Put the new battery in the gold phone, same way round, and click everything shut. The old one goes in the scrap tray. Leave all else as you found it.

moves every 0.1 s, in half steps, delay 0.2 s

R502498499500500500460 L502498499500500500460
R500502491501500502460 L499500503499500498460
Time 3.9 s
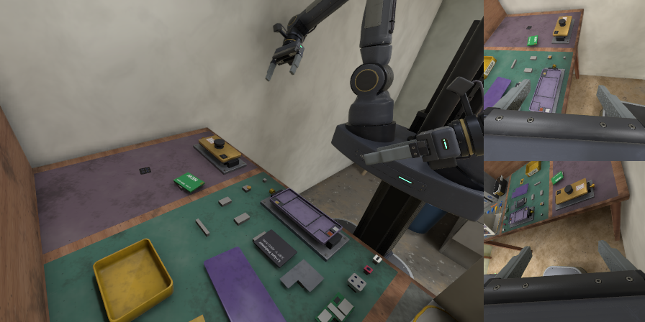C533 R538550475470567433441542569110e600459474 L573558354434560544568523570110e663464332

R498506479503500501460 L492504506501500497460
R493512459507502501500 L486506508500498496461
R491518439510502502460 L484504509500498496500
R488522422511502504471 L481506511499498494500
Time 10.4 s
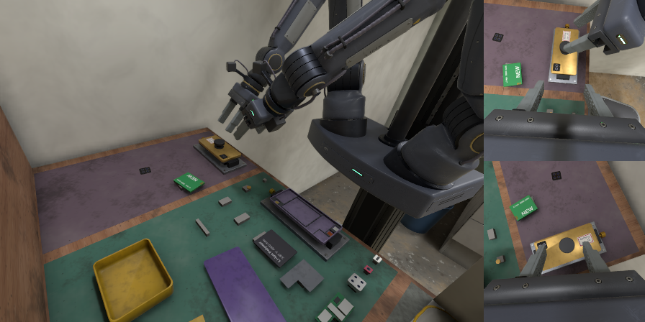C533 R491579416449583478460500592060e559463446 L509570391463581546578500562065e588469356

R494540499e453528505
R500528500e467522505
R503520501499500503460e476516504
R503510501498500501460e486510504
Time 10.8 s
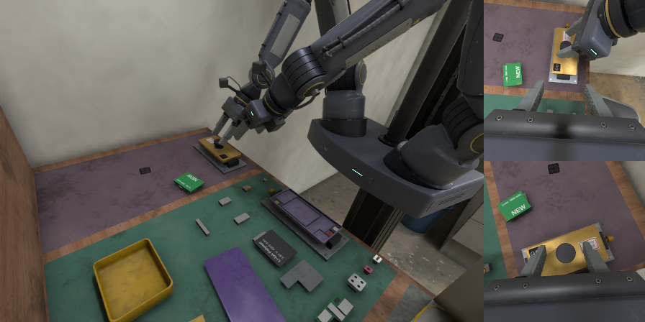C533 R487589415449583478460500592060e547470445 L508570391463581546578500562065e588469356

R503504501500500500460e493506504
R502500499500500500460e497502502
R502498499500500500462e497502499
Re497500499
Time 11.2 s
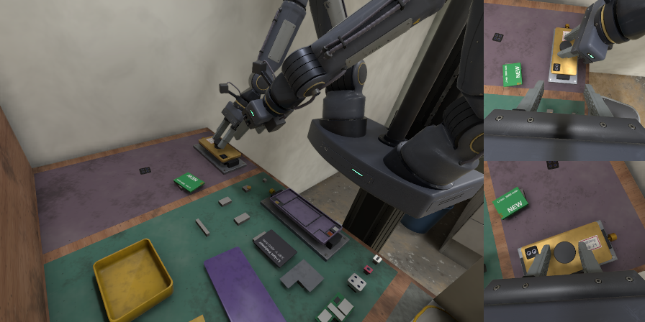C533 R487593415449583478461500592038e544472446 L509570391463581546578500562065e588469356

hold
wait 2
R503490498
R503482498
R503472498
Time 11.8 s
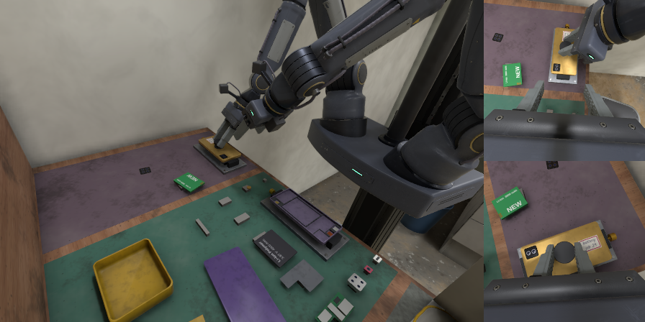C533 R487593416449583478461500592032e543472446 L508570391463581546578500562065e587469356

R503470501 L503500501500500500467
R501464504e529482507 L494508509
R498454511e537478512 L484516520
R493452536e534476530 L474526537
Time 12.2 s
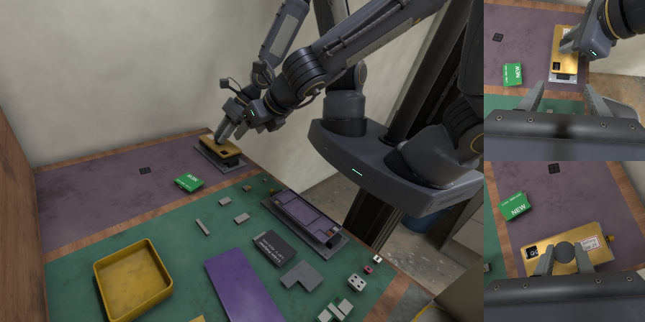C533 R487588415449583478460500592032e547469447 L509570391463581546578500562065e587469356

R487458564 L464534550
R482466582 L455542559
R479472588 L453546563
R482476582 L455544559
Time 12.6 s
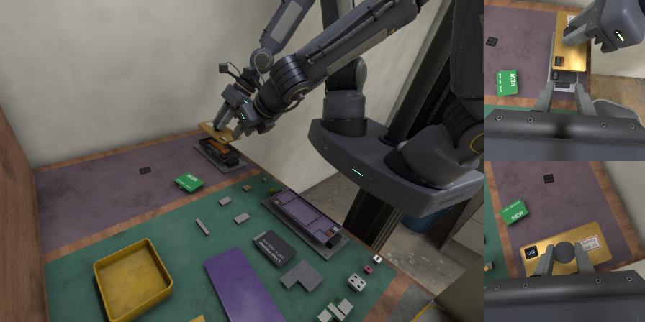C533 R485578425449583478460500592032e555464458 L501576400464581546578500562032e577476363

R486480569 L461536550
R488484551 L471526536
R493488533 L482516524
R500494514 L494506509
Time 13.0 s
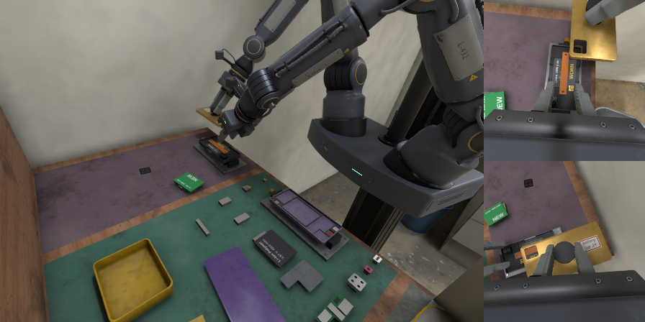C533 R481574440449583478460500592032e557464468 L493585411464581546578500562032e570484370

L501500502
hold
hold
hold
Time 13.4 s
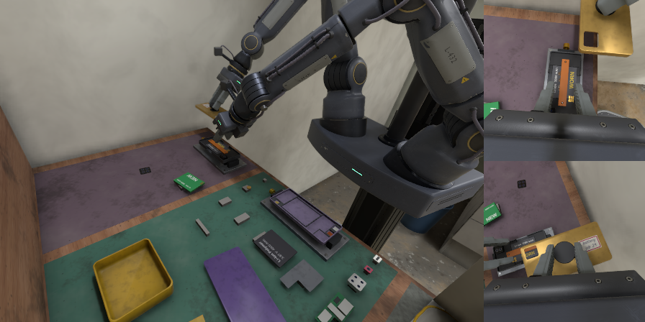C533 R480573445449583478460500592032e558464471 L490587414463581546578500562032e567486373

R502496499
hold
hold
R503498498
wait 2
R502498499 L494508509
L486520519
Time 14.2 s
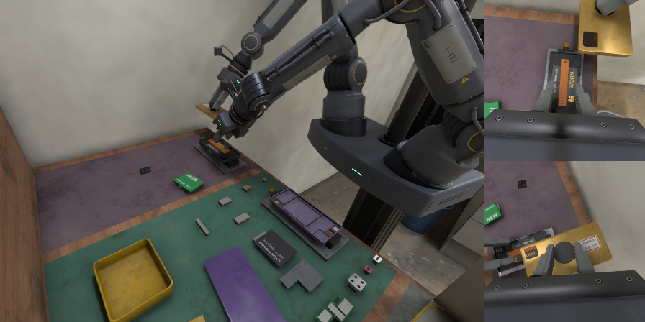C533 R480573445449583478461500592032e558464471 L490587414463581546578500562032e567486373

L484530523
L488532518501502502500
L494526509
L498518501500500500468
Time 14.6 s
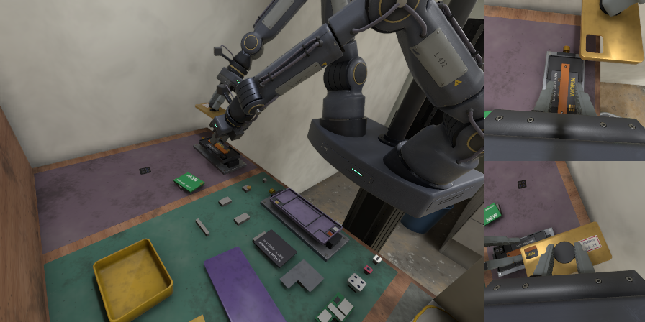C533 R480573445449583478461500592032e558464471 L487592418464581546579500562032e565490375

L503510501
L503504501
hold
hold
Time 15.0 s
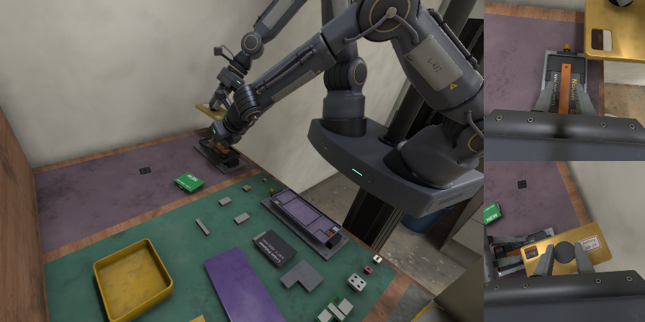C533 R480573445449583478461500592032e558464471 L486596419463581547579500562024e562494375

hold
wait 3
L502496499
L502486499
L502478499
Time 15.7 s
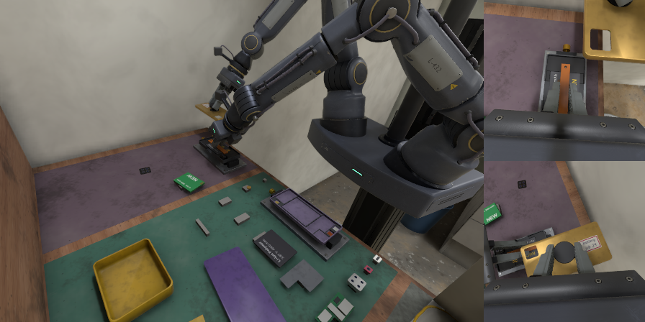C533 R480573445449583478461500592032e558464471 L486596419464581547579500561014e562494375

L501468497
L497468495
L488466489
L465476476
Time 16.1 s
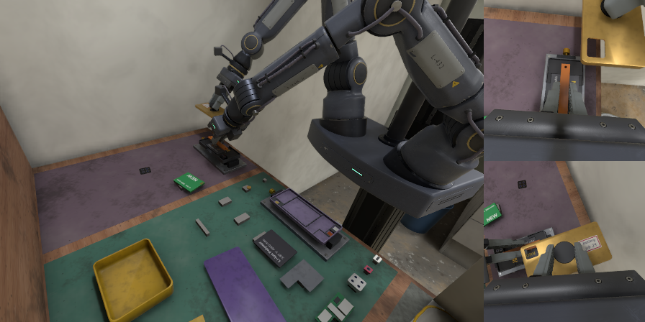C533 R480573445449583478461500592032e558464471 L486591419464581547579500562014e564491376

L441490462
L429506454
L429518454
L453542469
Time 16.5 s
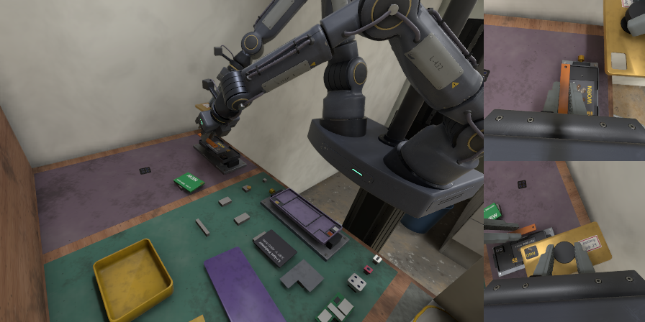C533 R480573445449583478461500592032e558464471 L476588413464581547579500561014e562494376

L477560484
L494558494
L501540497
L503526501
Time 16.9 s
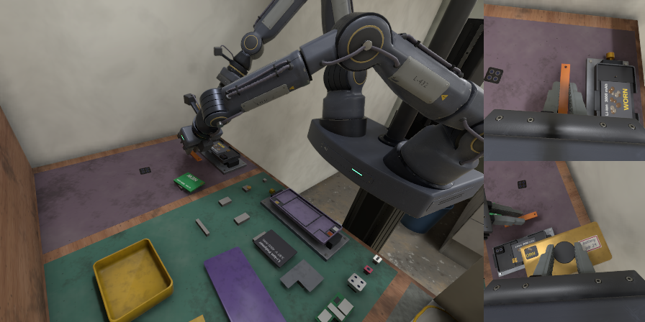C533 R480573445449583478461500592032e558464471 L467598407464581547579500561014e555508374

L503518501499500503518
L503510498
L503504498500500500500
hold
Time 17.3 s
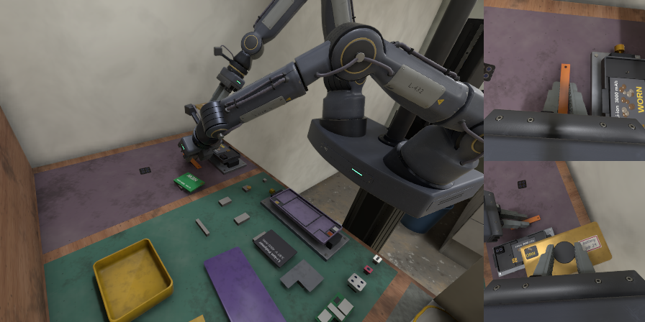C533 R480573445449583478461500592032e558464471 L467604407463580547579501561014e553512373

hold
hold
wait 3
L507486503502500499534
L507466503
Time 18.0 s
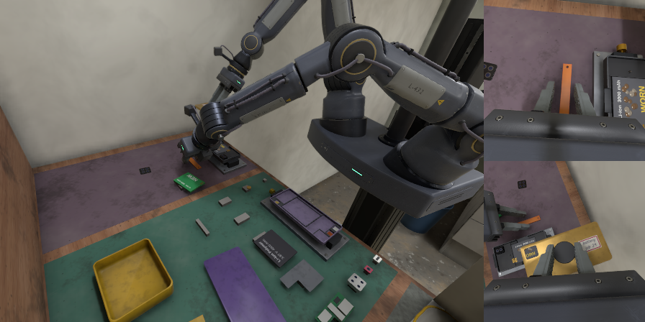C533 R480573445449583478461500592032e558464471 L466604407463580546579501562032e553512373

L507436503
L517426508
L544438523501500502500
L570466540
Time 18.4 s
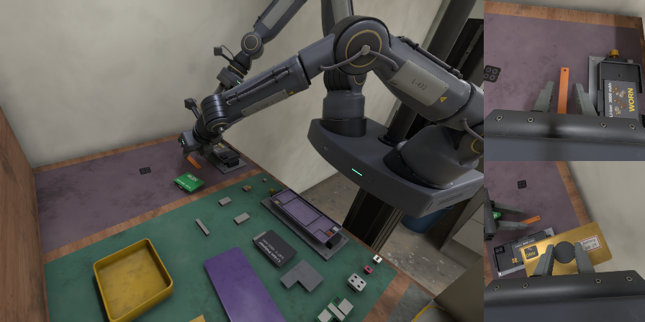C533 R480573445449583478461500592032e558464471 L467597407463580547579500562041e555508373

L581488550501500502500
L576506546
L552524528
L524534511
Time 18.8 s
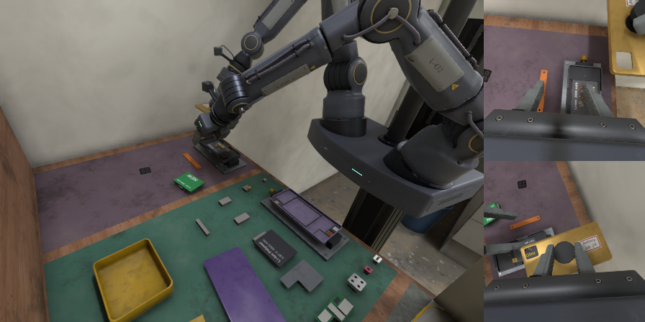C533 R480573445449583478461500592032e558464471 L479589415462579547578501562066e562494374

L508532502
L503522501503500501483
L502510499
L503504498500500500500
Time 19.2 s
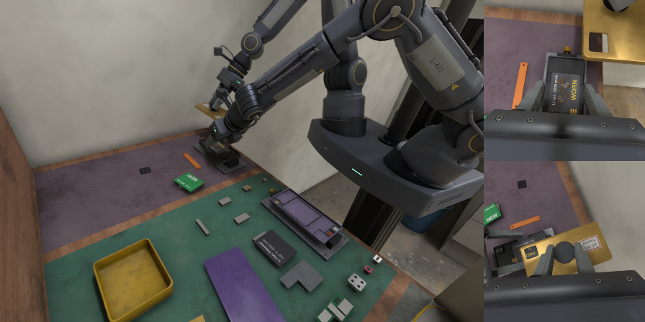C533 R480573445449583478461500592032e558464471 L486595419462579547578501562066e562494373

hold
hold
hold
hold
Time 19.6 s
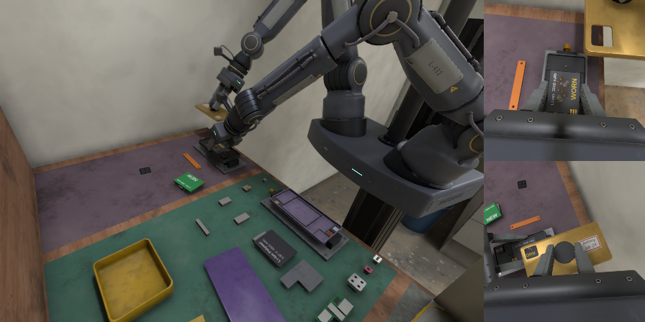C533 R480573445449583478461500592032e558464471 L486597419462579548579500562052e561495372

L502500499500500500496
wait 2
L502488499
L501474497
L499460491500492500500
L498456479500484500500
L495462453500474500500
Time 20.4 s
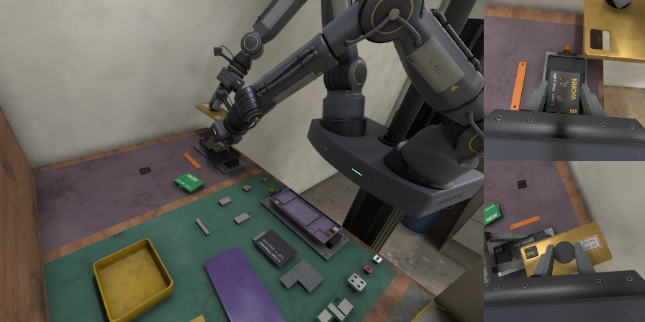C533 R480573445449583478461500592032e558464471 L486594419462579548578500562052e562493373

L491476425500470500500
L486486403501466502500
L486492396500466500500
L487494393500466500500
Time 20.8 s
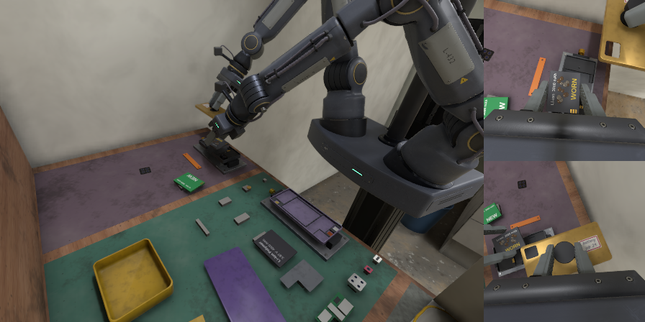C533 R480573445449583478461500592032e558464471 L484587409454579541567500575052e567487372

L487492393498466501500
L487494391498466501500
L487492391500466500500
L489494392500466500500
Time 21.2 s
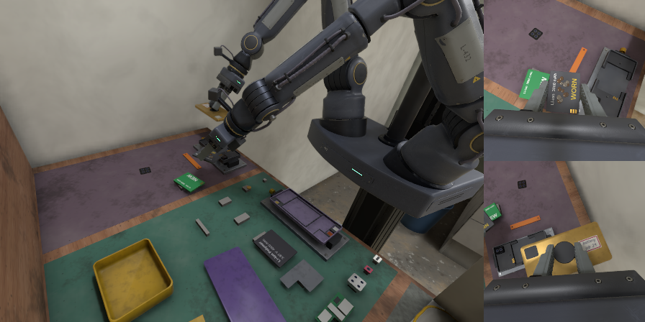C533 R480573445449583478461500592032e558464471 L481586386445579528545500589052e569484366

L487492391500466500500
L488492395500468500500
L489494392500466500500
L489494392498466501500
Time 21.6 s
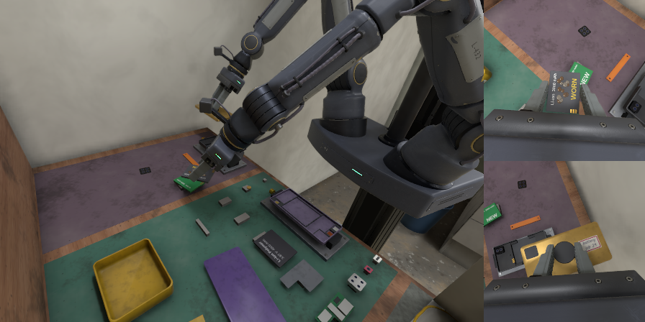C533 R480573445449583478461500592032e558464471 L478585363440579513521500598052e569484362

L490494391498466501500
L491494393500466500500
L491494396500466500500
L492494405498468501500
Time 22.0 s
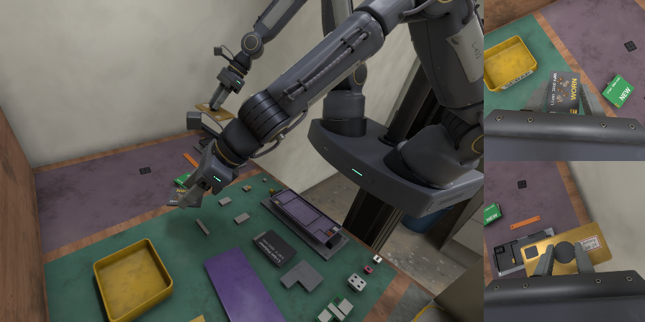C533 R480573445449583478461500592032e558464471 L475584339439579497496500600052e567487363

L493494413498472501500
L496494436500480500500
L498496458500488500500
L501498480498494501500
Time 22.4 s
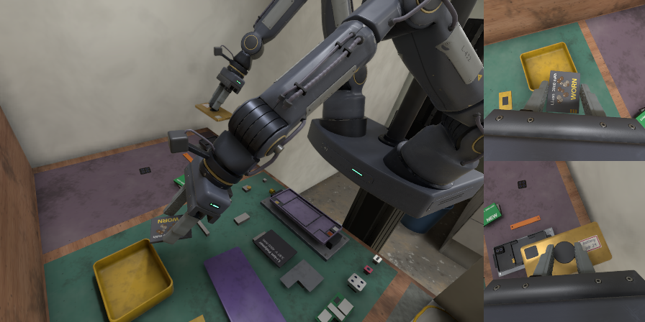C533 R480573445449583478461500592032e558464471 L473583318441579483473500596052e562493364

L503498493
hold
hold
L489506495
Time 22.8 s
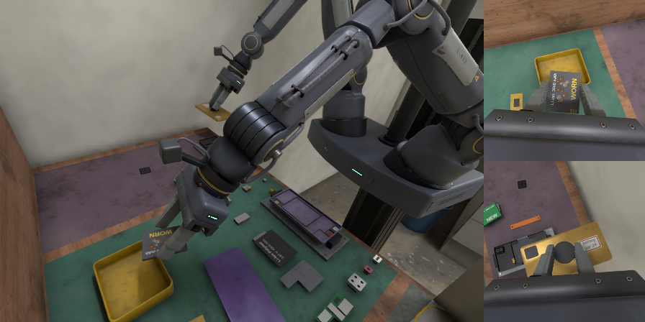C533 R480573445449583478461500592032e558464471 L472583313442579479467501594052e561495364

L475514488502498499500
L460524479
L449534474501498502500
L455550475
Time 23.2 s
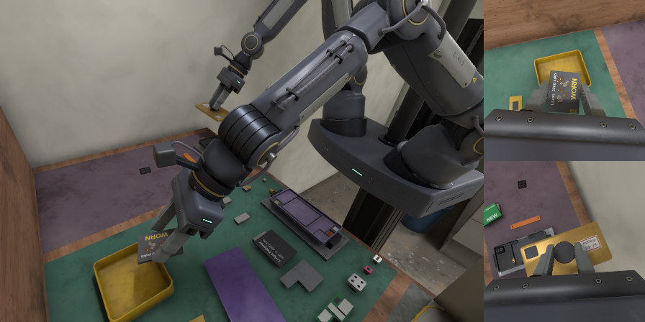C533 R480573445449583478461500592032e558464471 L470584312443579479467500594052e559499363

L465560483
L482552491
L496542498
L503530501
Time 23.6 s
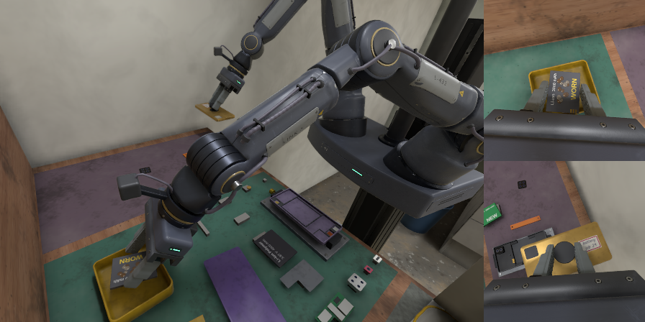C533 R480573445449583478461500592032e558464471 L459595307443579479466500594052e552515358

L503520501500500500510
L502510499500500500507
hold
L503500501
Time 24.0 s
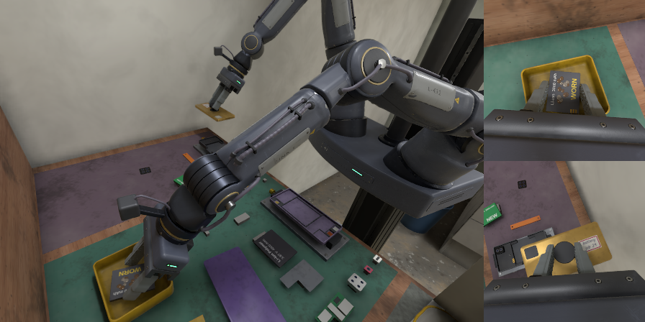C533 R480573445449583478461500592032e558463471 L459602306442579479466500594052e551520357

hold
hold
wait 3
L503482498
L503464498500500500514
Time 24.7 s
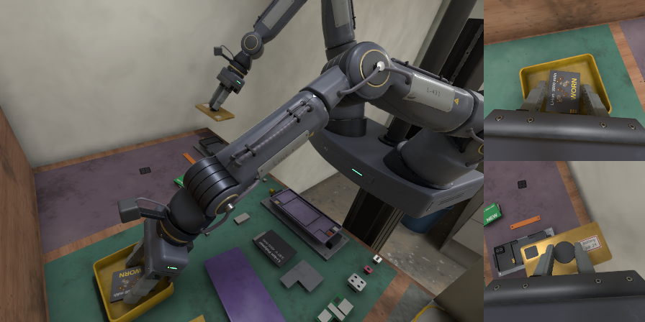C533 R480573445449583478461500592032e558464471 L459603306442579479466500594059e551520357

L503440501500506500500
L502426506500514500500
L505422518500524500500
L508430533500532500500e521450488
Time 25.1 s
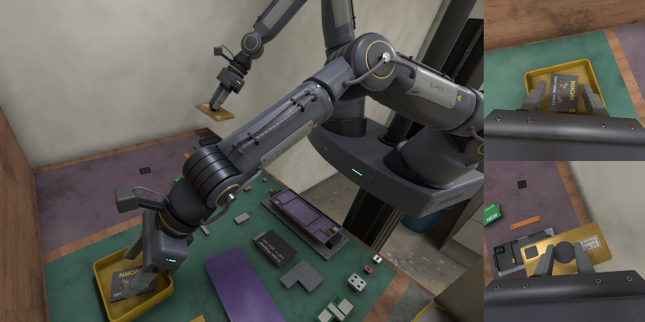C533 R480573445449583478461500592032e558464471 L459596306442579480467500595059e552516357

L513448552502536499500e521454496
L517466568502536499500
L520480585500536500500
L524494597500536500500
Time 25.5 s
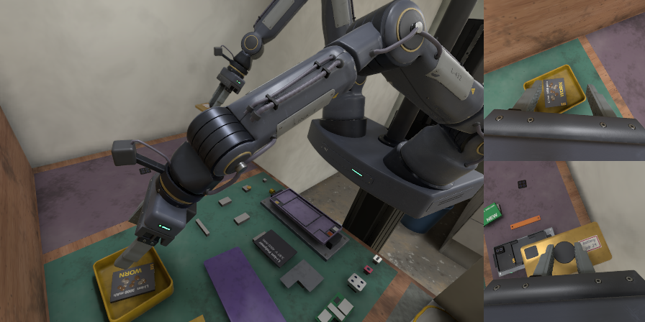C533 R480573445449583478460500592032e559464471 L460582313440579493489500599073e557504355

L524500604500536500500
L524500602499534498500
L527502602501534497500
L527506602502536499500
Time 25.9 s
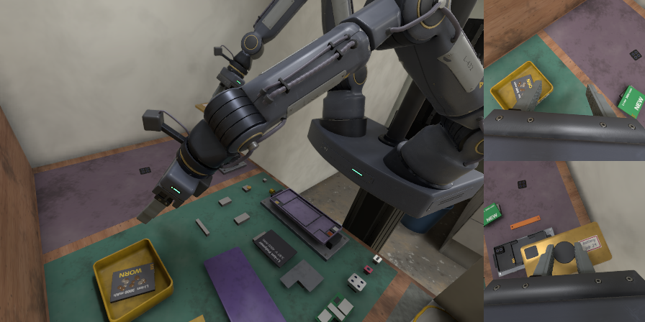C533 R480573445449583478461500592032e558464471 L464580334440579510516500599073e562495357

L525516599500536500500
L525522596500536500500
L524528587502532499500
L521530575502528499500
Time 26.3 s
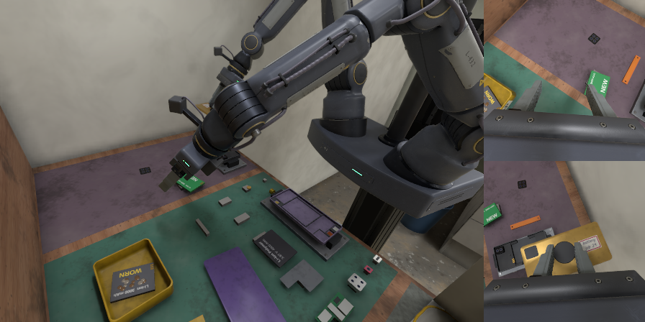C533 R480573445449583478461500592032e558464471 L469581356445580525541500591073e564491360

L515522552500520500500
L512516536500514500500
hold
L505502504
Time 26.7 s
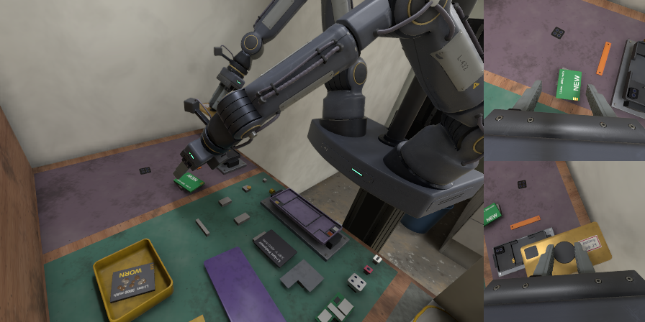C533 R480573445449583478461500592032e558464471 L473588373452580536560500580073e563493361

hold
hold
L497506502
L493518507500502500500
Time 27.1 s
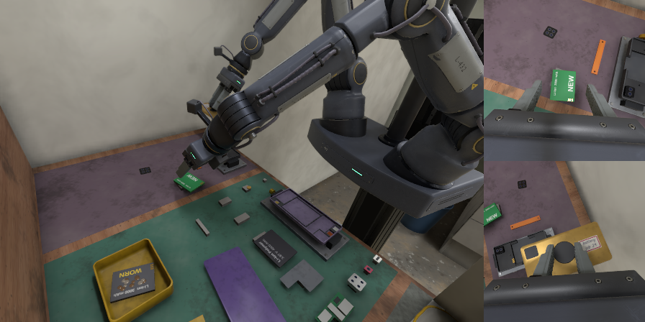C533 R480573445449583478461500592032e558464471 L474589374453580537561500579073e563493361

L488532511
L488540511
L492536506
L498530501
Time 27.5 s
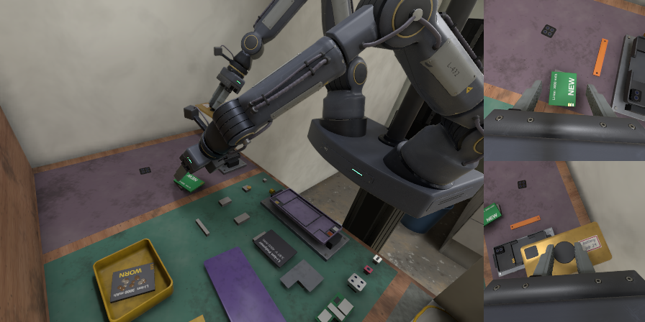C533 R480573445449583478461500592032e558464471 L472594376454580537562499578073e560496362

L500522500
L502514499500500500473
L503508501
hold
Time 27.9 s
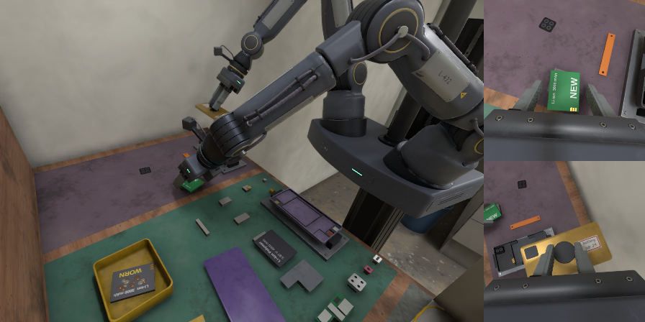C533 R480573445449583478461500592032e558464471 L470600377453580537562500578073e557502361

L503500498
L503498498
hold
hold
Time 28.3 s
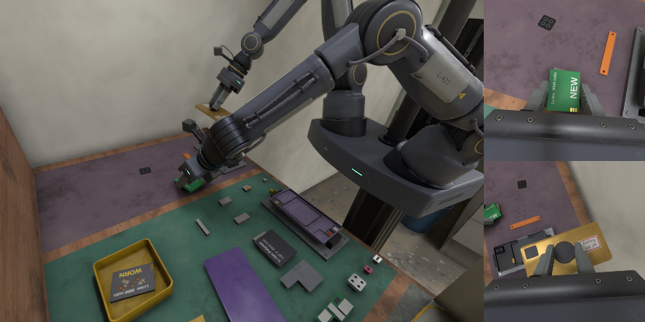C533 R480573445449583478461500592032e558464471 L471601377454580537562499578052e557502361

L502498499498500501493
L502498499500500500504
hold
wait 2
L503484501499500503500
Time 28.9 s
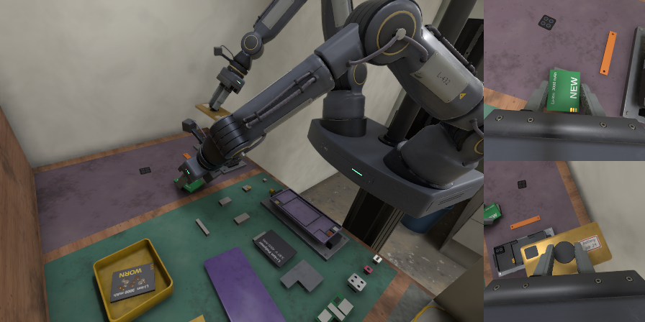C533 R480573445449583478461500592032e558464471 L471601377454580537562499578052e557503361

L504466502499502503500
L508444512499506503500e516470513
L512436526499510503500e521464517
L522448555501514504500e522464522
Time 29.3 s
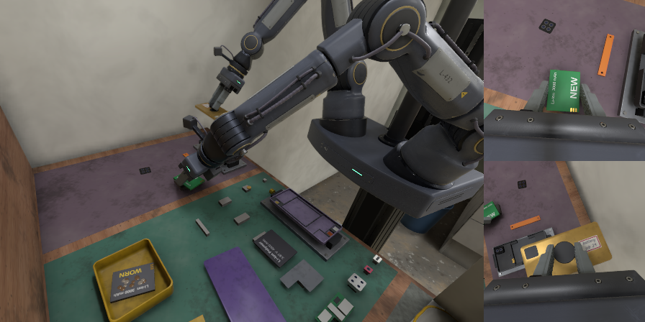C533 R480573445449583478461500592032e558464471 L471598377453580537563500578052e558500361

L533474579501514504500
L538490593501514504500
L537496595501512504500
L538498597501512504500
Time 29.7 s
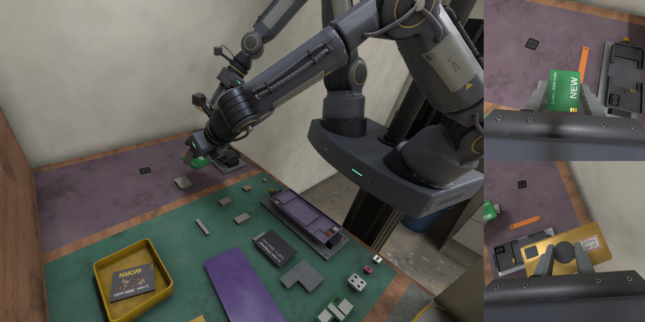C533 R480573445449583478460500592032e559464471 L475588388454579541569502572052e563492366

L538502593501512504500
L535508582501512504500
L529516565501510504500
L517522539
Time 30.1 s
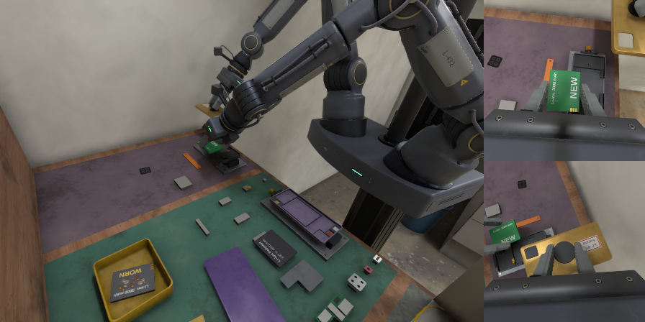C533 R480573445449583478461500592032e558464471 L483588409456577546576504565052e565489372

L507524514
L504516502
hold
hold
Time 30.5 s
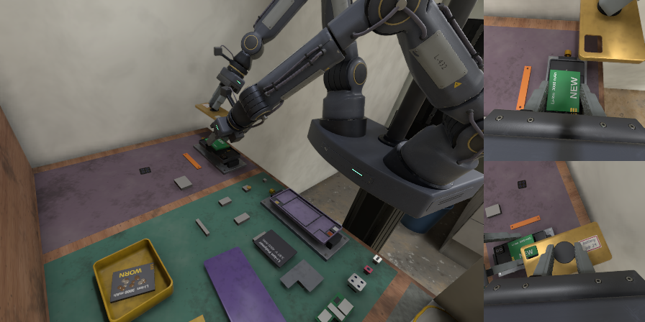C533 R480573445449583478461500592032e558464471 L486593419457576548578506562052e564492374

hold
L502502499500502500500
L502506499
L503508501
L504506499
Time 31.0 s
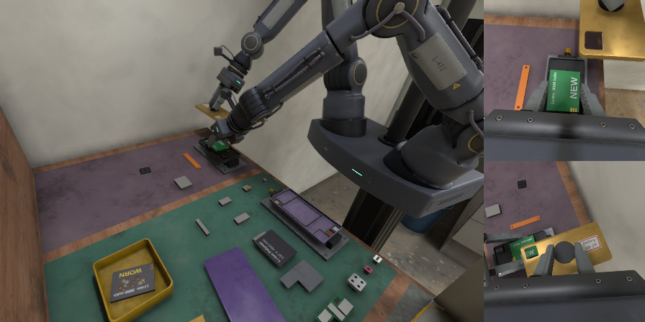C533 R480573445449583478461500592032e558464471 L486594419457576548579506562052e563492373

L509502499501500497500
L511502498499500496500
L509504499497500492500
L504506499498500487500
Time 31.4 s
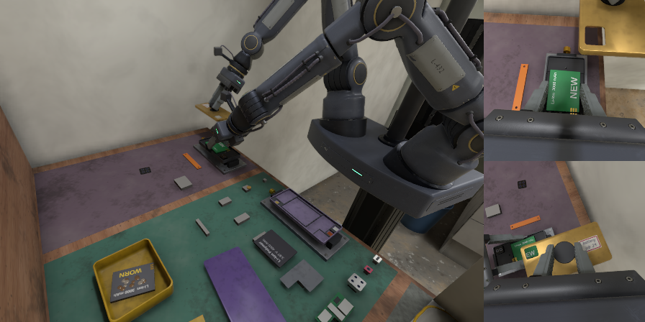C533 R480573445449583478461500592032e558464471 L487595419458577548579505561052e563493374

L503512501497500488500
L500516500
L500516500
L502520499500500500500
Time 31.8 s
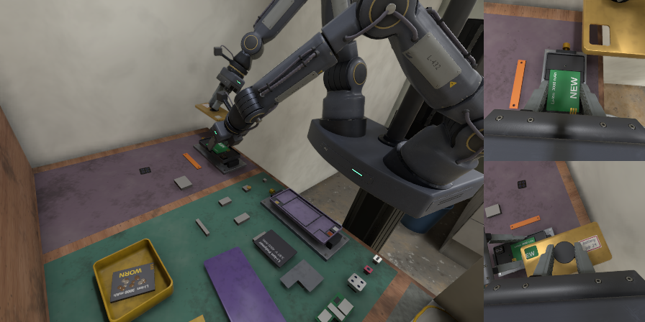C533 R480573445449583478461500592032e558464471 L487597419463580547579500561052e563494379

L502522499
L502520499
L502512499
L502504499
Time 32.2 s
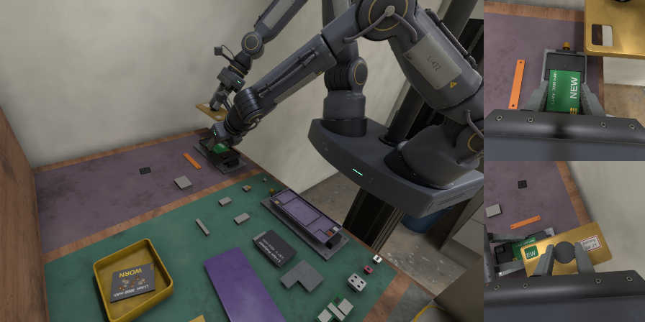C533 R480573445449583478461500592032e558464471 L487597419463580548579500561052e562495379

hold
L502502499
hold
hold
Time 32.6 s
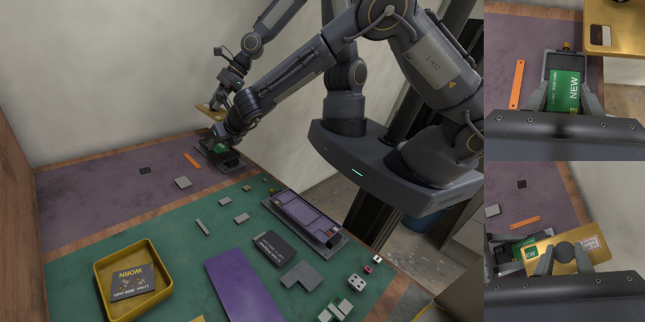C533 R480573445449583478461500592032e558464471 L487597419464580548579500561052e563494379

L502502499498500501511
hold
hold
hold
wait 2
